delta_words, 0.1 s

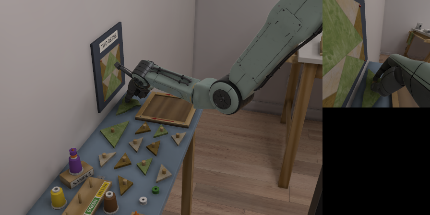R -132 714 1255, -48 85 20, 42 3 91, 0, tips 19 43 149, 22 70 150, 8 53 83, -14 50 74. Base. Camera 1603, 0 52 86, 100 1 0

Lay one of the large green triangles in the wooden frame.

R away 1 open 1t500503499i500496499m500500500 B500500500
